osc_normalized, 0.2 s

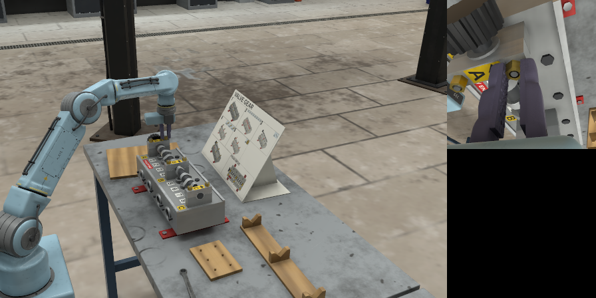R 613 272 182, -1 0 -100, 99 -12 -1, 12. Base. Camera 83 -1295 922, 39 81 -43, 90 -43 1

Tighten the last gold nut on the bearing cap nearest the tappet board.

[-0.006, -0.016, -0.001, 0.001, -0.012, -0.649, 0.99, 0.000, 0.000, 0.000]
